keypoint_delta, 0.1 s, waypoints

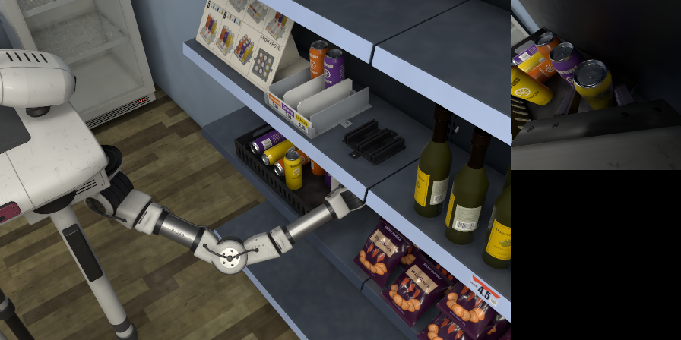R 162 1162 1208, 6 49 87, 100 0 -7, 54. Base. Camera 1259, -7 68 73, 99 11 0

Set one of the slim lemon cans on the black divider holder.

R500501499511499502489498503 B501500500
